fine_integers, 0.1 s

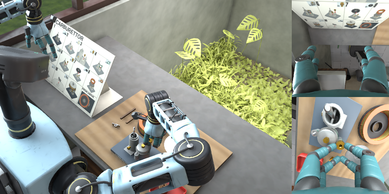R 457 -125 103, 5 3 -100, 93 36 6, 16, tips 18 -16 130, 19 16 131, -19 5 128, -19 -6 128. L 370 432 275, 0 0 -100, 0 -100 0, 112, tips 19 66 131, 19 -66 131, -19 -66 131, -19 66 131. Base. Camera -143 -593 1054, 55 48 -69, 69 -73 4
45741,-12532,10297,17526,25689,815,1574,1775,-1573,13026,1857,1621,13059,-1857,507,12785,-1857,-629,12807,37045,43200,27467,31399,1,-35,11170,1858,6609,13105,1857,-6613,13102,-1857,-6612,13102,-1857,6611,13103,0,0,0

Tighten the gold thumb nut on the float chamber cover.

44527,-12544,10259,24655,18712,601,84,1823,-426,12624,1857,-252,12264,-1857,-550,12265,-1857,446,12292,37061,43196,27448,31407,1,-19,11170,1858,6609,13105,1857,-6613,13102,-1857,-6612,13102,-1857,6611,13103,-4,-7,1
